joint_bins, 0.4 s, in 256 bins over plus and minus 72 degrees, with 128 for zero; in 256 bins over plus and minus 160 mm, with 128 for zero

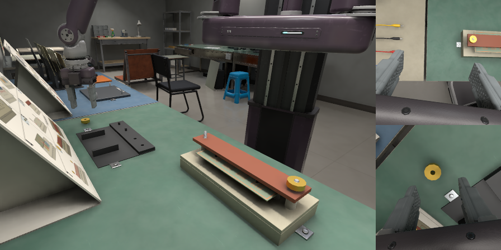R joints 46 57 31 63 1 29 -89, 377 -514 75, 0 1 -100, -68 73 1, 56. L joints 63 -6 35 117 54 46 50, 301 376 352, 53 -23 -82, -40 -92 -1, 94. Torso joints 888. Base. Camera 749 232 324, -73 -56 -39, -62 79 2

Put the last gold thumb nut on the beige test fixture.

130 139 125 119 129 129 123 152 128 128 128 128 128 128 128 255 128 128 128 128
